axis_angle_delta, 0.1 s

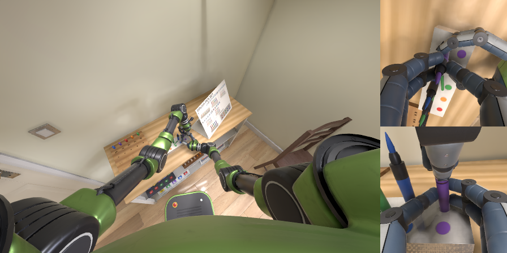R 587 -34 65, 85 52 -10, 53 -85 0, 8, tips 0 -13 145, 12 12 146, -12 12 145. L 586 -36 110, 12 12 -99, -79 -59 -17, 3, tips 0 11 144, 12 -9 146, -12 -11 146. Base. Camera 104 -11 939, 53 -8 -84, -15 -99 0

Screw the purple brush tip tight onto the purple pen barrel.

right position: -0.2 -0.1 0.0; gripper: 0.0; thumb: 0.0 2.1 -0.9; index: 0.0 -2.0 -1.0; middle: 0.0 -1.9 -0.9
left position: 0.0 0.1 0.1; rotation: 0.03 0.06 -1.00 23.6; gripper: 0.0; thumb: 0.0 -0.5 -0.2; index: 0.0 0.3 -0.2; middle: 0.0 0.4 -0.2
base: 0.0 0.0 0.0
